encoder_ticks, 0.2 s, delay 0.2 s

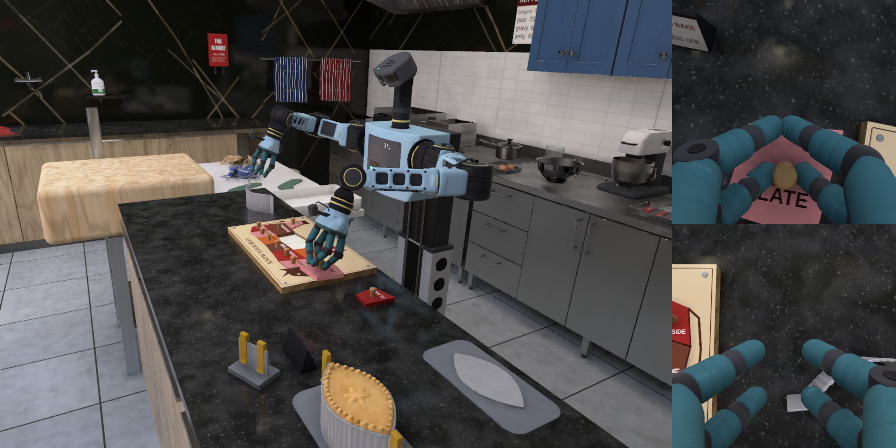R joints 94 86 -78 128 -97 84 -48, 448 -328 183, 43 0 -90, 0 -100 0, 24, tips 19 -20 131, 19 20 131, -19 20 131, -19 -20 131. L joints 101 72 -100 102 -105 69 -46, 561 384 129, 46 9 -88, 19 -98 0, 0, tips 19 5 131, 19 -8 131, -19 -12 131, -19 14 131. Torso joints 784. Base. Camera 1043 1321 612, -46 -82 -34, -88 48 3
3121,3030,1160,3502,949,3001,1497,24,19,-20,131,19,20,131,-19,20,131,-19,-20,131,3201,2872,916,3211,848,2838,1523,0,19,5,131,19,-8,131,-19,-12,131,-19,14,131,784,0,0,2048

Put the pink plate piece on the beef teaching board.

3120,3031,1160,3503,948,2999,1497,24,19,-20,131,19,20,131,-19,21,131,-19,-21,131,3189,2776,934,3353,796,2916,1752,0,19,2,130,19,-3,129,-19,-6,129,-19,8,129,785,0,0,2048
